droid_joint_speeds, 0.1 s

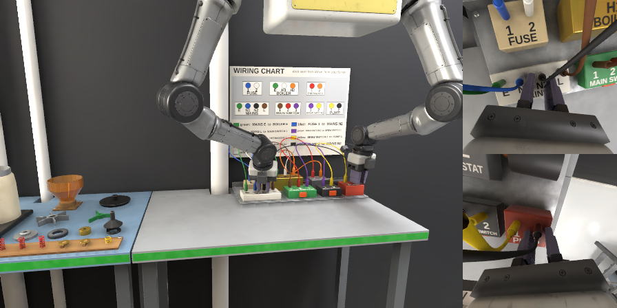R joints -26 14 -7 101 11 -67 -10, 220 -270 65, 9 3 -100, 33 -94 0, 21. L joints -5 28 -64 95 -18 -50 58, 226 97 55, 44 -17 -88, -35 -94 0, 21. Torso joints 665. Base. Camera -770 379 368, 97 -16 -19, -16 -99 0

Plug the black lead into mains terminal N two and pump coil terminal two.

[-0.40, 0.12, 0.12, 0.41, 0.08, -0.01, 0.01, 0.79, -0.18, 0.20, -0.05, 0.31, -0.17, -0.10, 0.14, 0.78, 0.011, 0.000, 0.000, 0.00]
